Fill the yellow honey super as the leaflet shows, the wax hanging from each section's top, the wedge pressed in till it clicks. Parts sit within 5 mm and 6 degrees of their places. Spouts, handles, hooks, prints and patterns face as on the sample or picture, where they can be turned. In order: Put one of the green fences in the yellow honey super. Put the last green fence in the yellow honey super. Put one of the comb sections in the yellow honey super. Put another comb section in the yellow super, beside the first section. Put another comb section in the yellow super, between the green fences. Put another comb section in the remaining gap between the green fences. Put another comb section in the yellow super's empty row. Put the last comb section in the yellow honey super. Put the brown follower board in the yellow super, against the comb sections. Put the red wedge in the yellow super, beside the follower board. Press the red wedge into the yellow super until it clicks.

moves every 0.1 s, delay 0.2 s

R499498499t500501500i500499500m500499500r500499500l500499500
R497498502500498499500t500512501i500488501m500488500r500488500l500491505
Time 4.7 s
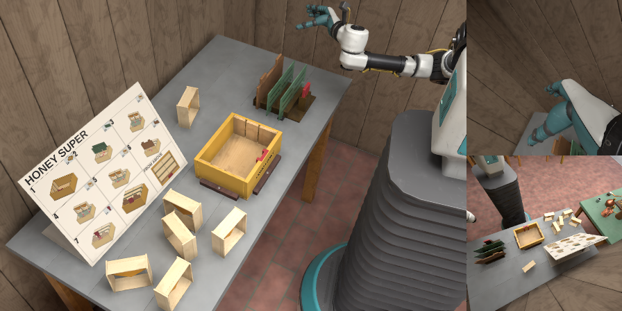C550 R563719588412528538539496592096t515488623i521606624m504606625r487607622l472604602e670727530

R493498507500496498500t500512501i500486501l500492504
R487498514499493497500t500514501i500487500m500488500r500489500
R482498521499489496500t500513500i500488500m500488500r500488500l501489503
R478498523499486495500t500513500i500488500m500488500r500488500l500487502
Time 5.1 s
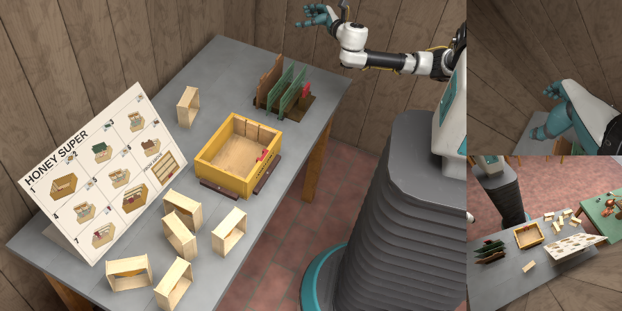C550 R561719590411529535536496593080t515499624i521593625m504595625r487595622l472596607e670726532

R477498523498483493500t500512500i500488500m500488500r500489500l500488501
R478497519498482492500t500511500i500488500m500488500r500488500
R480496515499482492500t500509500i500488500m500488500r500488500l500492499
R484497509500482493500t500509500i500488500m500488500r500488500l500491499
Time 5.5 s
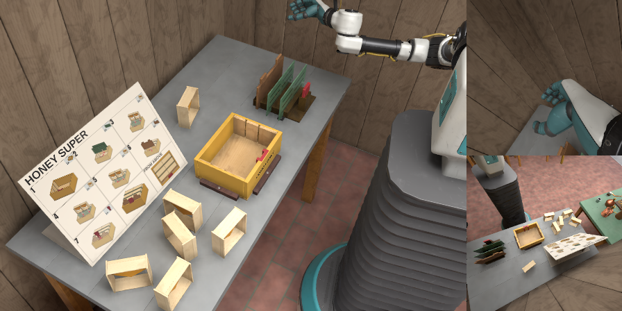C550 R552720599408537516516496599049t515515625i521577625m504580625r488581622l473580610e667719539

R486497503501481493500t500509500i500495500m500489500r500489500l500490500
R490497497501481492500t500508500i500496500m500494500r500494500l500495500
R493497491502482492500t500504500i500498500m500497500r500496500l500496500
R496497485502482492500t500501499r500499500
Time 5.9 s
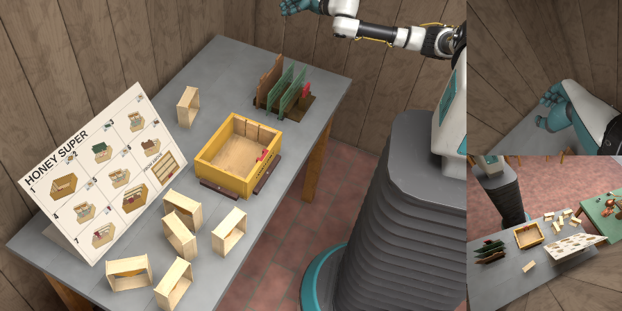C550 R546720601411546493490496599024t515526625i521566625m504565626r487566622l473569609e663714544

R498497480502482493500t500506498i500496499m500497499
R500497477503481493500t500501500i500499500m500499500
R501498476503481493500
R501497476503481493500i500502500m500501500
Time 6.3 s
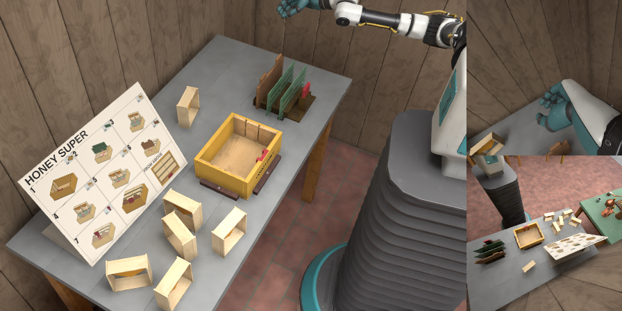C550 R545719595421555473465495594016t515531623i521562625m504563625r488564622l473566609e664706549

R500497476504482493500i500501500
R500497475505482494500
R499498475505482494500
R500497475505481494500
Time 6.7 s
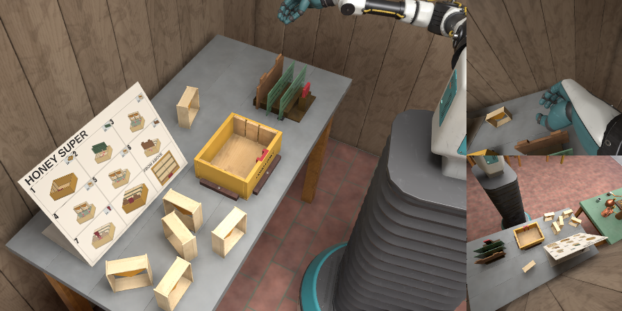C550 R545719585435563458442495582019t515530624i521563625m504563625r488564622l473566609e666698553

R500497475505481495500
R500502474506481495500
R499511474506481496500
R499525478505484497500
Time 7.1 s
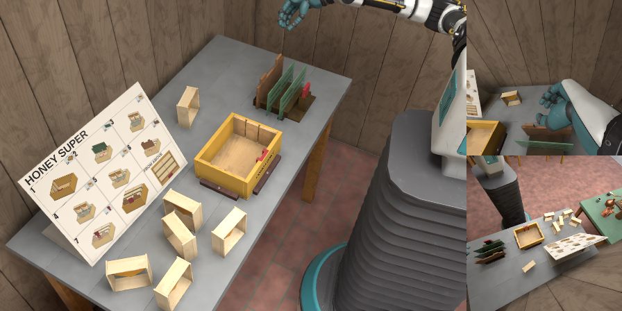C550 R546719576452571448423495564019t515530624i521563625m504563625r488564622l473566609e664696554

R500541484504488498500
R500552490503494498500
R500556495501497499500
R500551498
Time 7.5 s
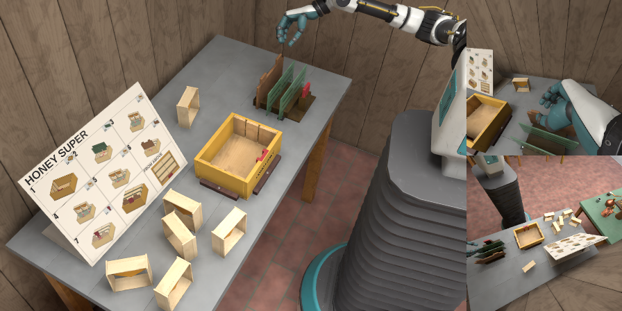C550 R546732568466576445412494547019t515530624i521563625m504563625r488564622l473566609e659705551

R500545499
R500534499
R501524499
R501512499
